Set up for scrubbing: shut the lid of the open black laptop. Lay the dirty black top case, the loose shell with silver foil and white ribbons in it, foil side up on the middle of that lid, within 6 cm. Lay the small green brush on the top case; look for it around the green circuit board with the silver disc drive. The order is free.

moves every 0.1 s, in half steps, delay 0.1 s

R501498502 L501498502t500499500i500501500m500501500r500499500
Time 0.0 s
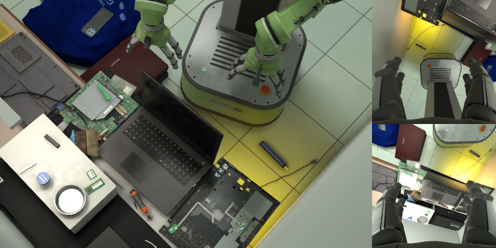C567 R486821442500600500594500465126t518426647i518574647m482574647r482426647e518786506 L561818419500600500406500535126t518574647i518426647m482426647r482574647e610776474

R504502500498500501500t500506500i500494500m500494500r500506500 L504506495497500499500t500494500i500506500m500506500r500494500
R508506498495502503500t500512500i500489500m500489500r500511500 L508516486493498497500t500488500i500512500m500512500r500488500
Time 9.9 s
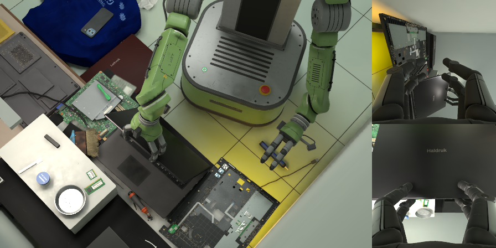C567 R478865386484597483574501433090t515449648i518555648m482555646r482450647e509794471 L579880377437521425486402483034t518525647i518475647m482475647r482525647e615801464

R526482531497498502500t504507499i500491500m500486501r500511500
R526498531500498500500t506518498i500472498m500467499r500529497
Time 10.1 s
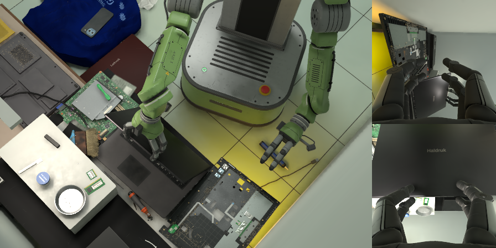C567 R479862388483597481575500433088t513451648i518556648m482556646r482449647e511796475 L579880377437521425486402483034t518525647i518475647m482475647r482525647e615801464

R523518526502500499500t505530494i500453492m500451492r500545490
R514528515501500497500t502532492i500454487m500453486r500544485
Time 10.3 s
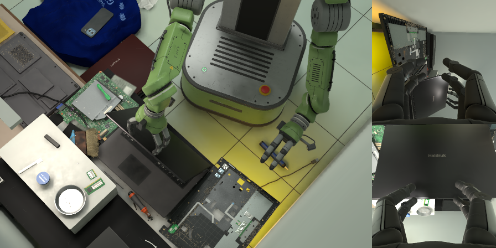C567 R482862391483597482575500434061t517463647i518539648m482537646r482466646e512798478 L579880377437521425487402484034t518525647i518475647m482475647r482525647e615801464

R507534508502500496500t501485501i500506500m500506501r500494502
R496530498t500479504i500516504m500516506r500485507
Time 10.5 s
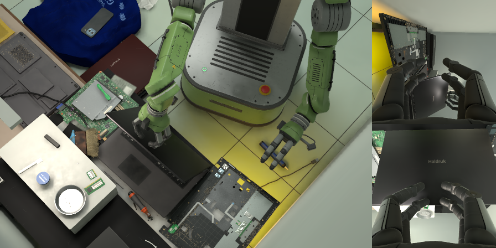C567 R483866393485597482575500434011t518483642i518510640m482508638r482494637e512798478 L579880377437521425486402484034t518525647i518475647m482475647r482525647e615801464

R493522492t500484504i500515506m500515508r500487509
R490518492t500506500i500497501m500502504r500497504
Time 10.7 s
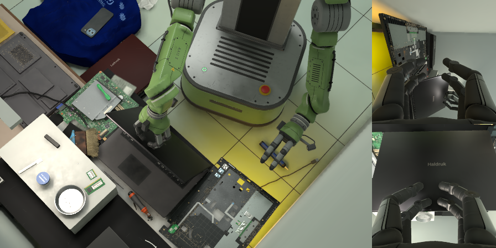C567 R483869392485597483575500434051t518461647i518528646m482520643r482482643e512797476 L579880377437521425487402484034t518525647i518475647m482475647r482525647e615801464

R491516493t500512500i500491500m500500503
Rt500512500i500495500m500498502r500500502
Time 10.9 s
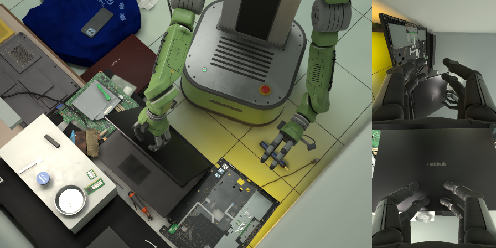C567 R482869391485597483575500434043t518466647i518525647m482520645r482482645e511797475 L579880377437521425487402484034t518525647i518475647m482475647r482525647e615801464

Rt500512500i500495500
Rt500506498i500491497m500492498r500507498
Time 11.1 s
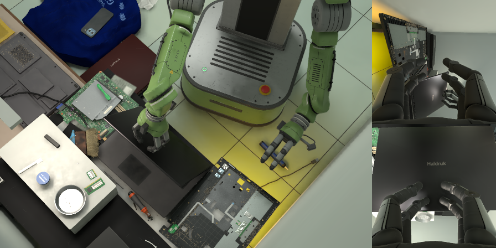C567 R482870391485597482575500434032t518474647i518521647m482519646r482482646e511797475 L579880377437521425487402484034t518525647i518475647m482475647r482525647e615801464

Rt500517494i500472489m500474489r500525490
Rt500526487i500460477m500461477r500538478
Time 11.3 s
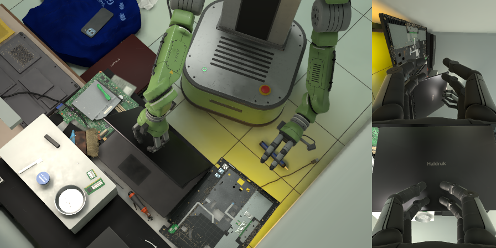C567 R482870391485597483575500434021t518479646i518516645m482516645r482485645e511797475 L579880377437521425487402484034t518525647i518475647m482475647r482525647e615801464

R497504499t500525488m500467479r500533479 L501502502
R500512500t500493505i500518508m500513505r500487505e498512497 L501512502e500514500
